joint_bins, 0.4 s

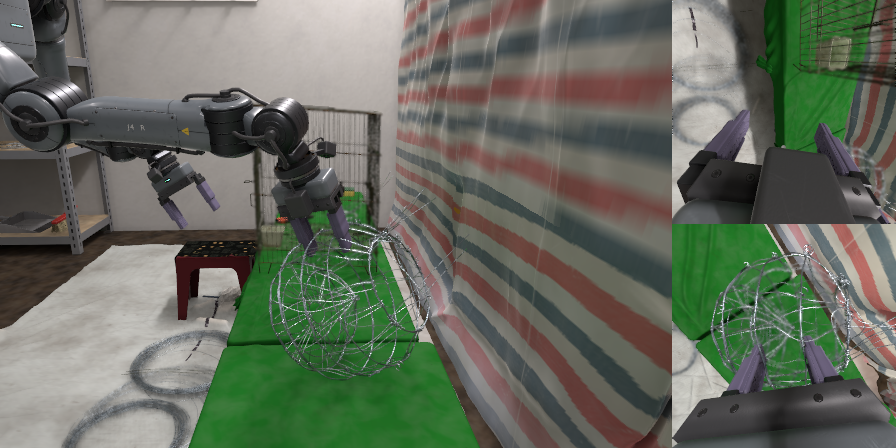R joints 39 -6 14 56 8 -75 95, 700 -242 250, 33 15 -93, 88 -40 24, 53. L joints -14 26 -34 117 19 -67 102, 385 169 193, 50 0 -87, 85 -19 49, 94. Torso joints 242. Base. Camera 686 -978 503, 3 96 -28, 100 -4 0

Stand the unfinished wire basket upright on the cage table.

141 122 52 107 171 129 154 128 128 128 128 128 128 128 128 255 128 128 128 128
